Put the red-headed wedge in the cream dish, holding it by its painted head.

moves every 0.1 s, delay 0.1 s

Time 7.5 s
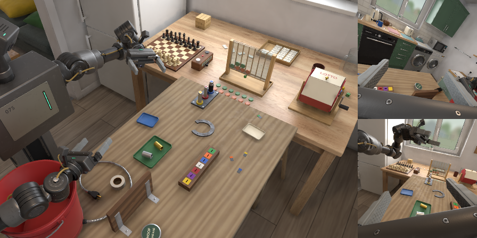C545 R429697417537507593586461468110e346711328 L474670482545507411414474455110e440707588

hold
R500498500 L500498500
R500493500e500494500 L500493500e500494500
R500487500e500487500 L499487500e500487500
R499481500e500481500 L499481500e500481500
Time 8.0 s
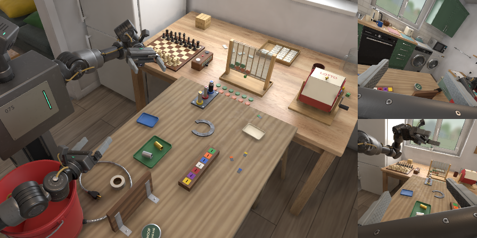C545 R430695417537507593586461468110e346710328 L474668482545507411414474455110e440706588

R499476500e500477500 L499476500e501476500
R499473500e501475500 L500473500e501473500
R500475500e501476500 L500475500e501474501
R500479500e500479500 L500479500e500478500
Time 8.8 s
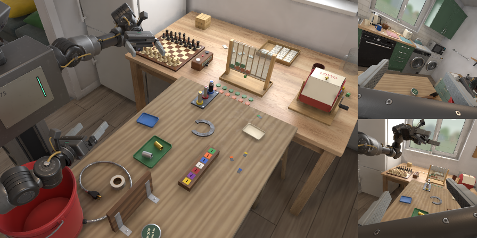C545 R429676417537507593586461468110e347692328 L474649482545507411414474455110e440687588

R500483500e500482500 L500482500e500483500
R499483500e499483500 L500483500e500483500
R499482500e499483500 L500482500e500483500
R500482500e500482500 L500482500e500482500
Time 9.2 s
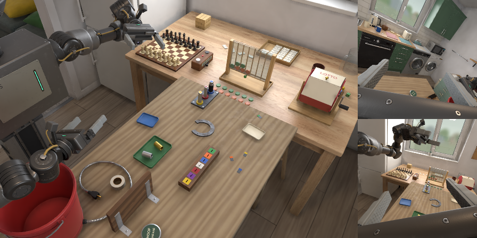C545 R429668417537507593586461468110e346684328 L474641482545507411414474455110e440680588

R500483500e500483500 L500483500e500483500
R500483500e500483500 L500483499e500483500
R500482500e500482500 L500482499e500482500
R500484500e499483500 L499484500e499484500
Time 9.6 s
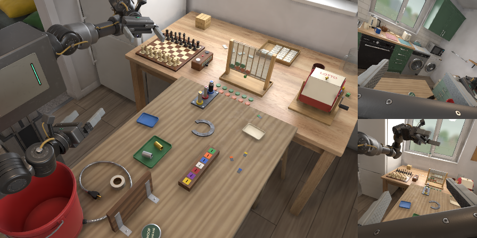C545 R429661417537507593586461468110e346677328 L474634482545507411414474455110e440672588

R499488500e498486501 L499488500e498490499
Re500492501
hold
hold
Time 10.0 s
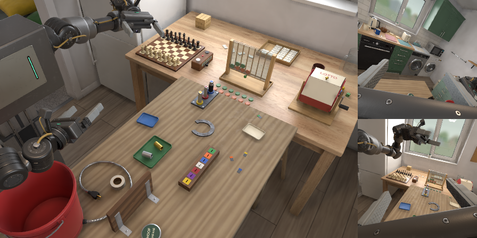C545 R429657417537507593586461468110e346671328 L474630482545507411414474455110e440667588

hold
R500499500
hold
B502500507
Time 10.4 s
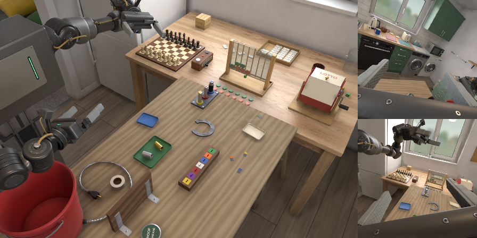C545 R429657417537507593586461468110e346671328 L474630482545507411414474455110e440668588

B507500520
L501500501 B512500536
B516501549
L503501502 B519501560
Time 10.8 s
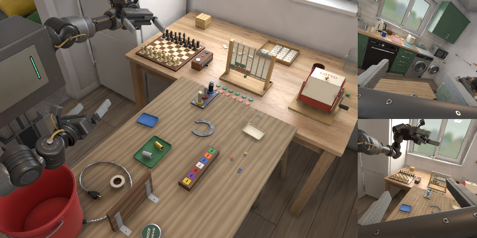C545 R436657423530507595588460475110e357671328 L476630491551507415418475449110e435668592

R502500502 B522501566
L499500502 B523501570
B523502571
B522501567
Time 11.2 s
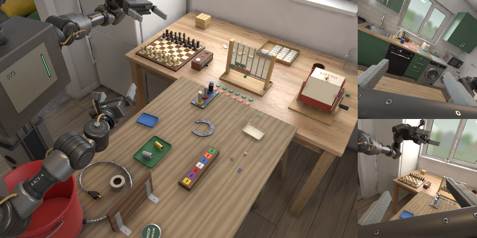C545 R453657441510507599592461493110e392671332 L478630516568507427430474433110e418668606

B520501558
B516501548
R498499499 L499499498 B512501536
B507500521
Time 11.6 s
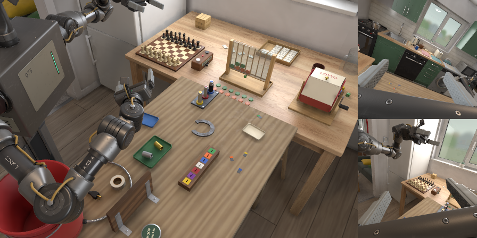C545 R464657458493507600592461509110e424671341 L476630536579507439442474422110e400668615

R498499498 B504500504
L499499497 B507500488
L500499497 B516500471
R503501496 L504500497 B526499456
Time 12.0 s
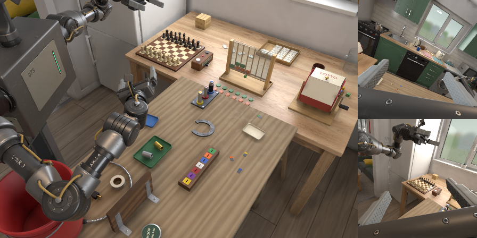C545 R465656458493507600591460509110e430671342 L477630535579507439442474422110e399668616

B533499444
L507502496 B539498436
L502500496 B541498432
B541498431
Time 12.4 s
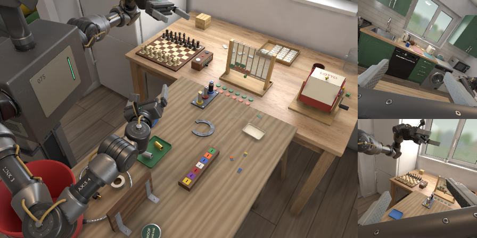C545 R479657433511507599592461493110e423671327 L505630507567507426430474434110e436667603

B538498435
B533498444
B526499457
L498499503 B518499472
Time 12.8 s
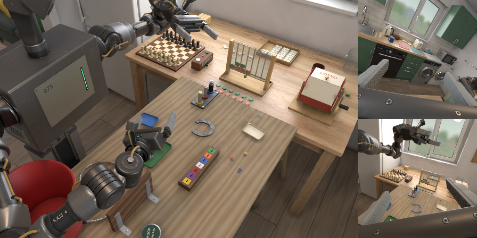C545 R486657405529507595589461476110e411671312 L525630473552507415419474448110e477667579

B508500487
R497498505 L496498506
hold
hold
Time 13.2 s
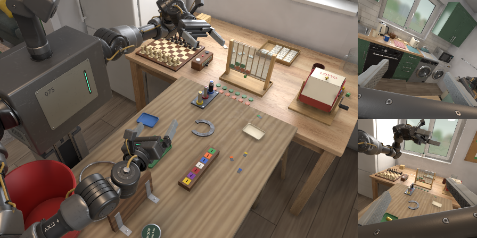C545 R486657401532507594588461473110e407671308 L528630467549507413417474451110e488667571

hold
hold
hold
hold
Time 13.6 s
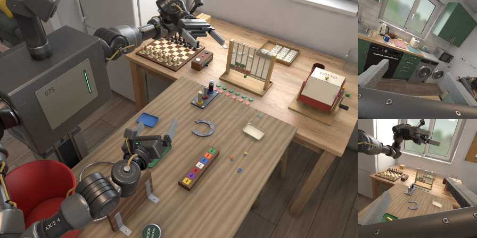C545 R486657400532507594588461473110e408671308 L528630467549507413417474451110e487668572

hold
hold
hold
hold
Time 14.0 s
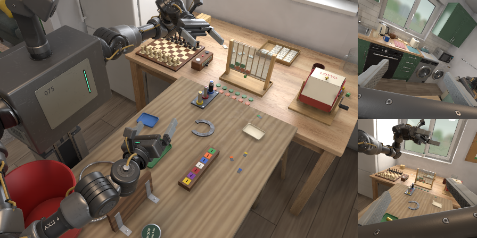C545 R486657401532507594588460473110e408671308 L527630468549507413417474451110e487668572

L500501499
L501503499500500502500
L503506499499500503500
L504508497499500504500e503506496
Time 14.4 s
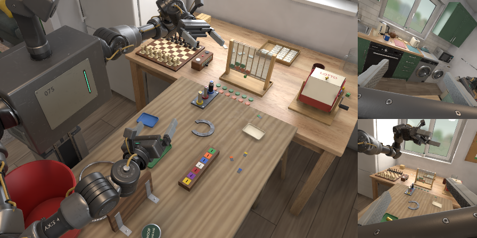C545 R486657401532507594588460473110e408671308 L528631467549508413417473451110e487667572

L506511495499500506500e505507495
L507514494499500507500e505507494
L507517493499500508500e504510495
L506520491499500509500e505510493
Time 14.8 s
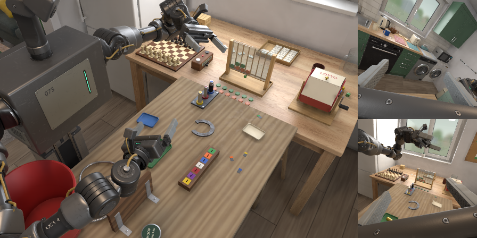C545 R486657401532507594588461473110e408671308 L531636465548511413420465451110e489670570

L506522489499500510500e507510491
L507525487499500511500e508511489
L506528484500501511500e509512488
L504529481500502512500e509511488
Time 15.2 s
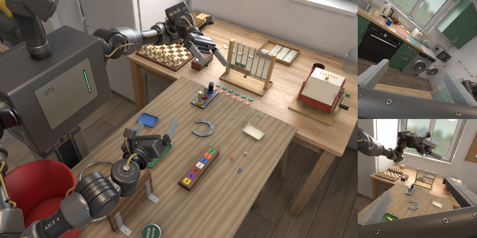C545 R486657401532507594588461473110e408671308 L533646460546516413426452452110e492675566

L503531479500502513500e510511485
L501534477501502513500e512512482
L498536474502502513500e513511481
L495537471503503513500e514509480
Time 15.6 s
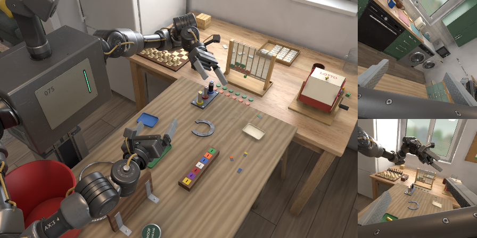C545 R486657401532507594588461473110e408671308 L534660451539525412435440454110e496680560

L492538469504503513500e515508478
L489539468505504513500e516507477
L486539468506504513500e517506474
L483540469507505512500e516504474
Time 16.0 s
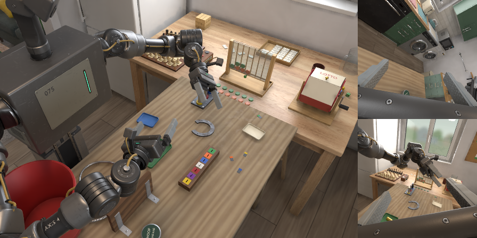C545 R486657401532507594588461473110e408671308 L532675439530536412444432453110e503684550

L481540469508505510500e516501474
L478540470510505509500e518498472
L477540473511505508500e518496471
L477540477512505506500e516496472
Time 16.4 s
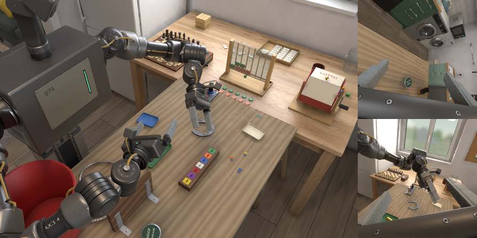C545 R486657401532507594588461473110e408671308 L523694424516552416452429448110e510685539

L477540481512505505500e515492472
L478539485513505504500e515490471
L480538489514505502500e515488471
L482537494515504500500e515486472
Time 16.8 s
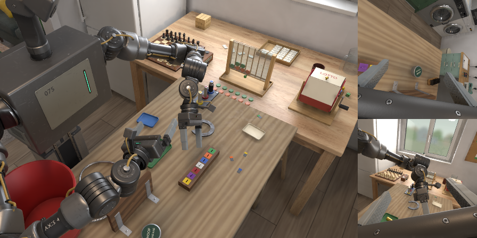C545 R486657401532507594588461473110e408671308 L513711416506567426453437439110e516682527

L485536499515503499500e513485473
L490534503514503498500e511484476
L493532507514503497500e510482476
L497529511514502496500e509482477
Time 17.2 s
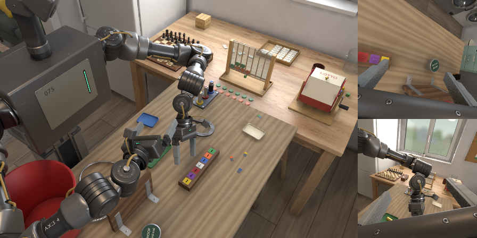C545 R486657401532507594588461473110e408671308 L508726416504581442448452429110e522677515

L501526513514502495500e508482478
L505523515513502494500e507482481
L507520516512501494500e506482482
L509517517511500494500e504483482
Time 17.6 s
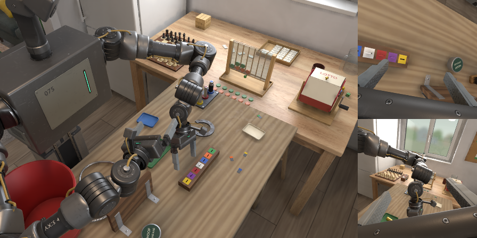C545 R486657401532507594588461473110e408671308 L509737422510590458443471423110e525669507

L511514517511500493500e505485485
L512512518510500493500e503486486
L512509516508500494500e503485490
L511507515507500495500e502486491
